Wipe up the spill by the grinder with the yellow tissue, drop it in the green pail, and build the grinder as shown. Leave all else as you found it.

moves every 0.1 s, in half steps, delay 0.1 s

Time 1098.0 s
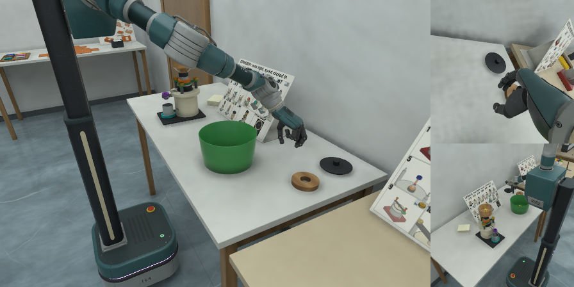C529 R563627475499600500592501460038t515520624i524573626m507573625r490540566l479539560e478536448

hold
hold
B502498500
B511491500
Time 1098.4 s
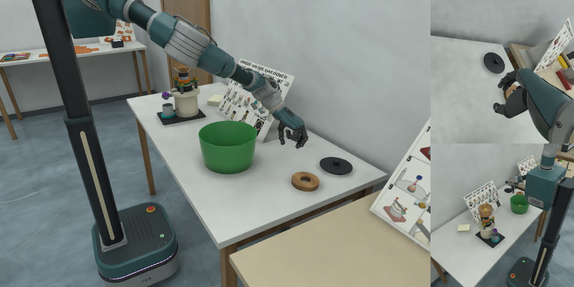C529 R564627475500600500591500459038t515520624i524573626m507573625r490540566l479539560e479536448

B523482501
B534474501
B542468501
B546465501
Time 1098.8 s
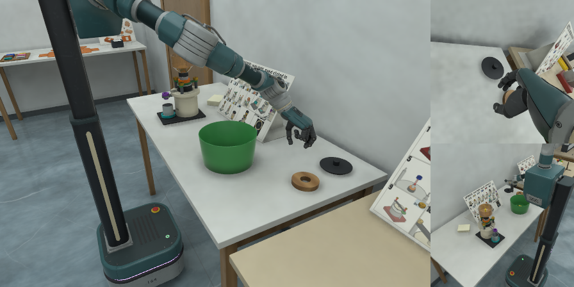C529 R576627472500600500591500459038t515520624i524573626m507573625r490540566l479539560e494536445

B545466501
B539470500
B531476500
B520485500
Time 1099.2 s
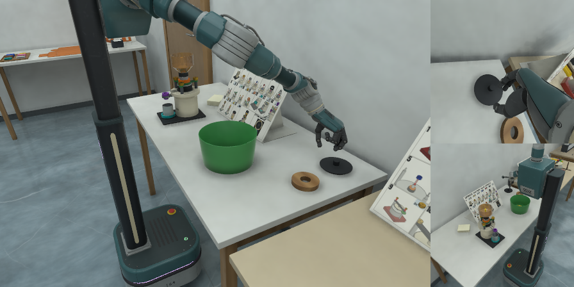C529 R599628468499600500591501459038t515520624i524573626m507573625r490540566l479539560e515535440

B508494500
hold
hold
hold
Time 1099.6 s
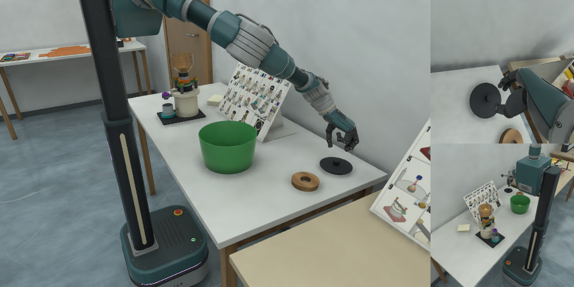C529 R603627467500600500591500459038t515520624i524573626m507573625r490540566l479539560e518535439

hold
hold
hold
hold
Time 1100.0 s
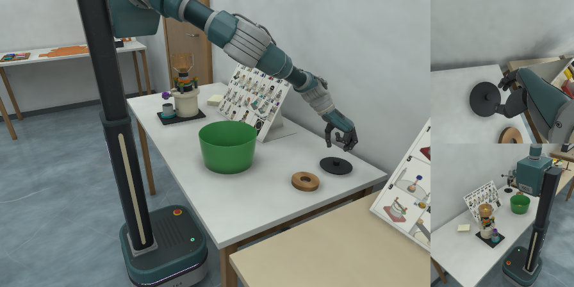C529 R603628467500600500591500459038t515520624i524573626m507573625r490540566l479539560e518536440

R496496502
hold
hold
R503512501500486500500
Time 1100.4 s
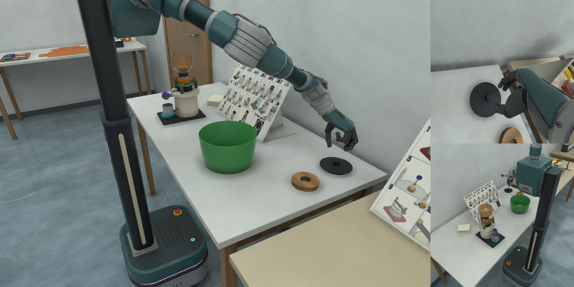C529 R603627467500600500591500459038t515520624i524573626m507573625r490540566l479539560e518536440

R506526499500472500500
R504534498500474500500
R502530499499484498500
R498518501
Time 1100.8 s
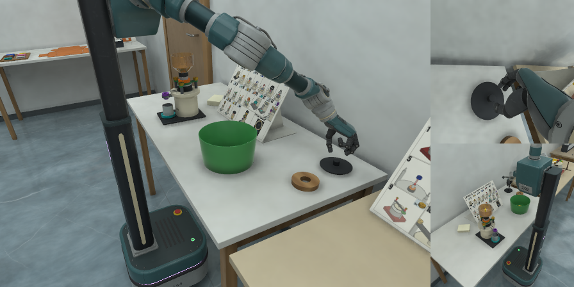C529 R605633467499600500597500474038t515520624i524573626m507573625r490540566l479539560e518537442

R496506502
hold
hold
hold
hold
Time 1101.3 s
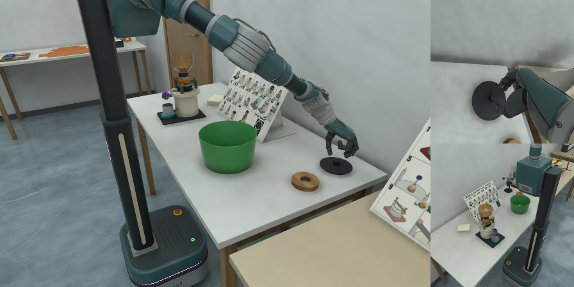C529 R605635467500600500597500475038t515520624i524573626m507573625r490540566l479539560e518539443

R498496501
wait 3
R496512502
R497526504t500503500i500497500m500497500
R497532504500498500500t501506499i500496499m500498499
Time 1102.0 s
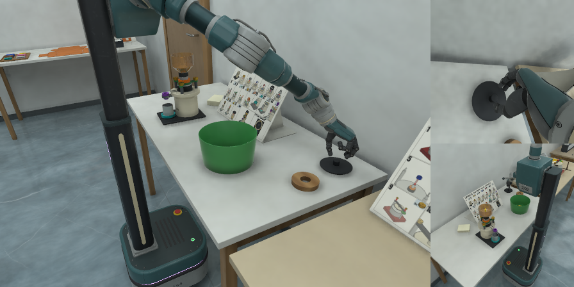C529 R605638467500600500597500475037t515521624i524572626m507573625r490540566l479539560e518541445

R496526502t500503500i500497500m500498500
R496520500t500505500i500494500m500495500
R496514500
R496506502t500504500i500494500m500495500
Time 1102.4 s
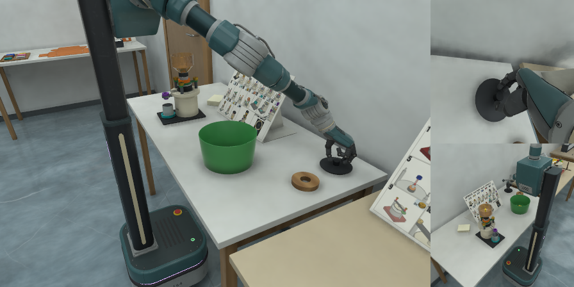C529 R605643467500600500597500476025t515527624i524566626m507568625r490540566l479539560e518544449

Rt500504500i500494500m500495500
Rt500504500i500494500m500495500
Rt500504500i500494500m500495500
Rt500501500i500498500m500499500
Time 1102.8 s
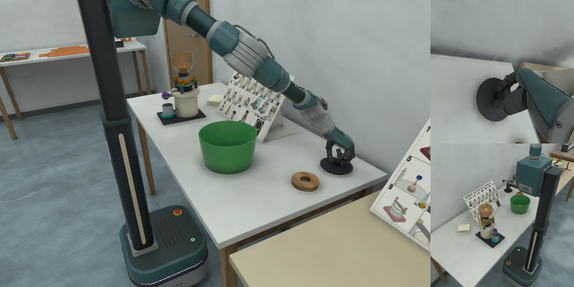C529 R605643467500600500597500476018t515529625i524561626m507563626r490540566l479539560e518544450

Rt501507498i499496498m499498498r500500499l500500499
Rt501513496i498494497m499496497r500500497l500500498
Rt501516495i498492497m499494497l501500497
Rt501514496m500494498r500500497
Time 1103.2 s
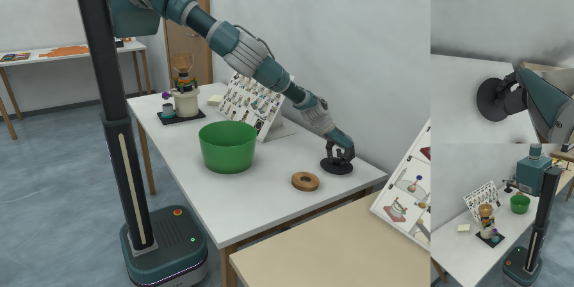C529 R605643467500600500597500476016t515531624i524560626m506562625r490540564l479539558e518544450

Rr500500497l501501497
R496494502r500500497
R496476502500498500500r500500497l500500498
R495454503502496499500r500501497l500500498
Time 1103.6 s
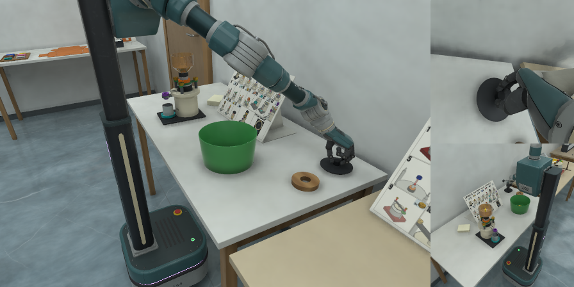C529 R605642468500600500597500477016t515531624i524560626m506562625r490540560l479540555e518543448

R484430513502486499500e498452443
R468416525500478500500
R451416541499472503500r500501498l500501498
R438424554501470502500
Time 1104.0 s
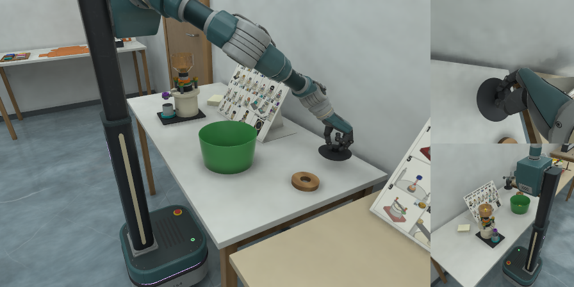C529 R600626472501600500600499490016t515531624i524560626m506562625r490541558l479540553e516532435

R430434565501470502500
R424442568501470502500r500501499l500501499
R422450571501470502500
R420454572501470502500
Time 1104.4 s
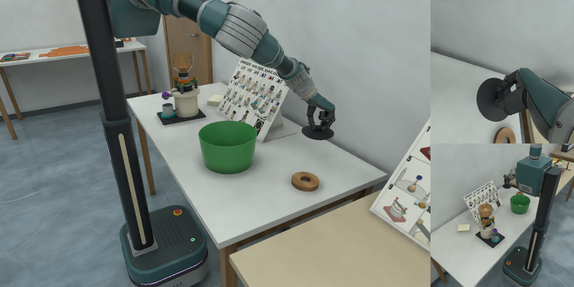C529 R585613486501600500599499512016t515531624i524560626m506562625r490542556l478541551e512525426

R418456573501468502500e495476485
R420456572501468502500
R420458572499470503500
R420458572499470503500
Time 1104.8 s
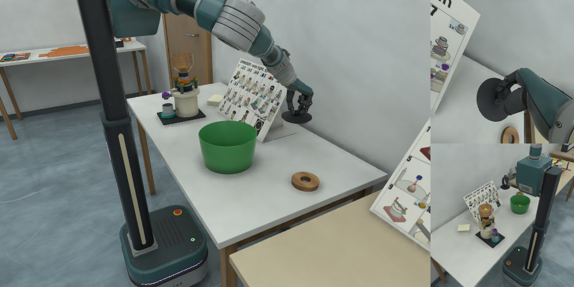C529 R568604500500600500594500533016t515531624i524560626m506562625r490542556l478541551e511522423

R421456574500470500500
R422456571500470500500
R420456572501470502500
R420456572501470502500e514498515
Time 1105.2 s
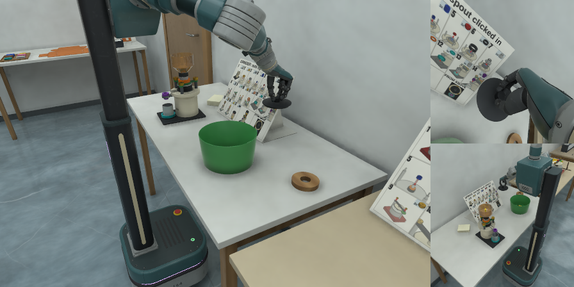C529 R552595515500600500585500553016t515531624i524560626m506562625r490542556l478541551e512522425

R421456574501470502500e520500521
R421456574500470500500e523506527
R422456571500470500500e525506532
R422456571500470500500
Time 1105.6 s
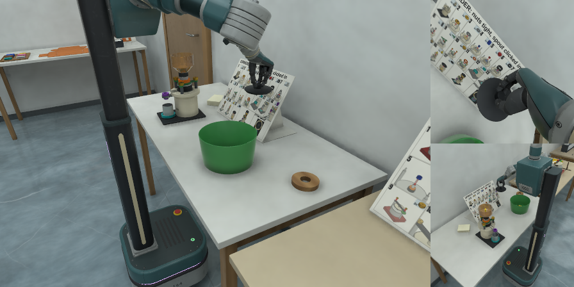C529 R536585530501600500571499570016t515531624i524560626m506562625r490542556l478541551e517523431

R420456572501470502500
R420456572501470502500
R420458572498470501500
R423456573500470500500
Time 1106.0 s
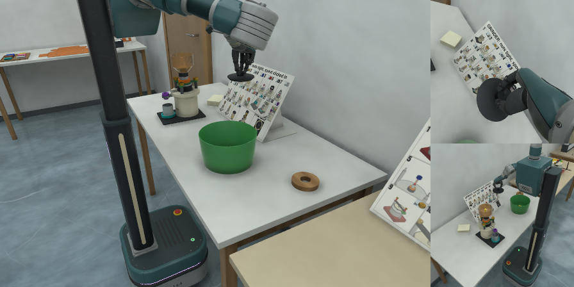C529 R519576545500600500554500584016t515531624i524560626m506562625r490542556l478541551e524526443

R423456573500470500500e536504580
R420456572500470500500e536496589
R420456572500470500500
R420456572501470502500
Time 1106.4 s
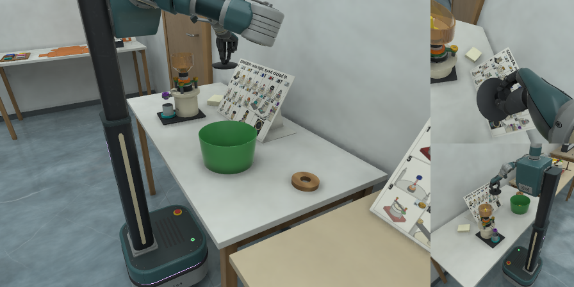C529 R505568558501600500537500593016t515531624i524560626m506562625r490542556l478541551e530527457

R422456571501470502500
R422456571500470500500
R420454572500470500500e506478614
R420456572500470500500e500474610
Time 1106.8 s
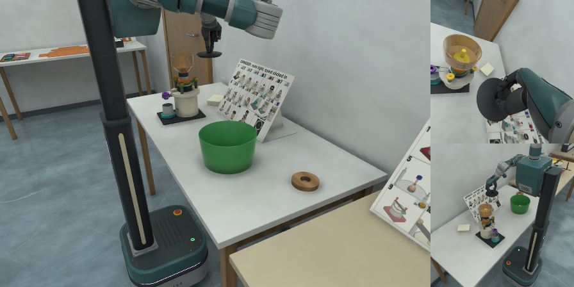C529 R487558575500600500513500599016t515531624i524560626m506562625r490542556l478541551e534524487

R420458572500470500500e492474607
R420462572501470502500e483480603
R418470573501470502500e476482599
R418484573502472499500
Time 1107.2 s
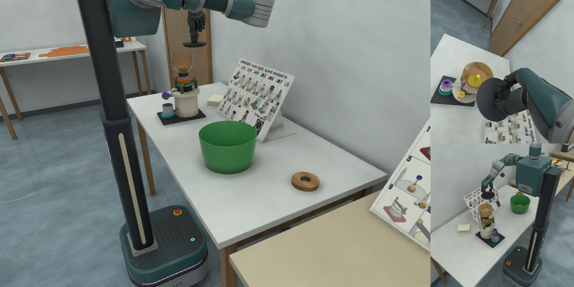C529 R470550590500600500491500600016t515531624i524560626m506562625r490542556l478541551e531519509

R429514563502472499500
R442542550501474502500
R467552528501482502500
R488546508
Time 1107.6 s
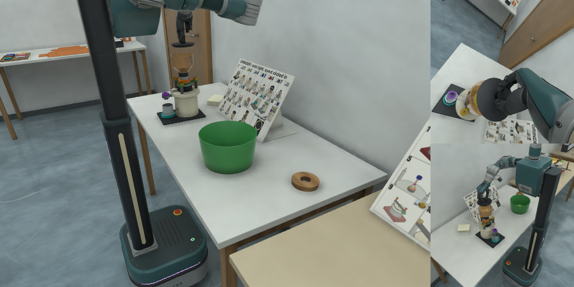C529 R458556601500600500473500596016t515531624i524560626m506562625r490542556l478541551e525522522

R499528498502498499500
hold
R499502498
hold
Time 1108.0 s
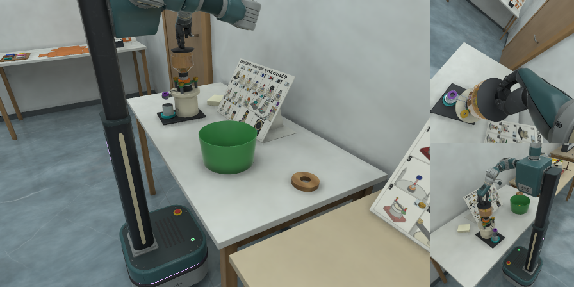C529 R458560601500600500472500596016t515531624i524560626m506562625r490542556l478541551e525524521

hold
R497500499
hold
R497502499
hold
R499500498
hold
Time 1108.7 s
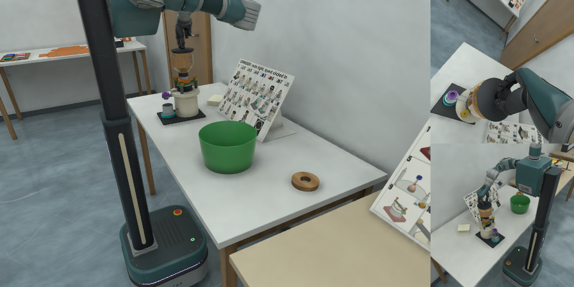C529 R458560601500600500472500596016t515531624i524560626m506562625r490542556l478541551e525525521

hold
R493504499496500506500
R488508499495500512500
R490510498496500509500
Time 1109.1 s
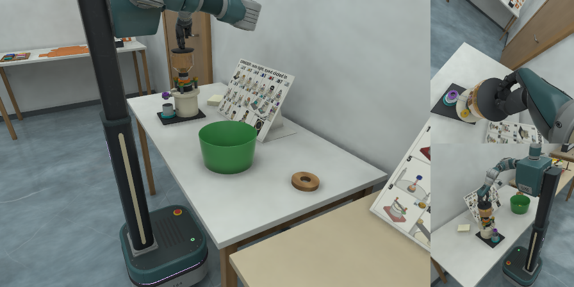C529 R458561601497600499472501596016t515531624i524560626m506562625r490542556l478541551e524526520

R495510498
R497508499
R497506499
R497506499
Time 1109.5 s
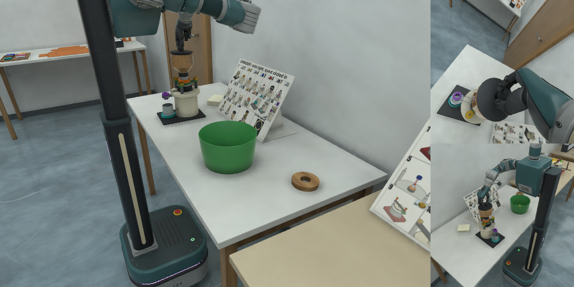C529 R457563600495600498472501596016t515531624i524560626m506562625r490542556l478541551e524527520

R497510499
R498512501
R498512501
R497508499
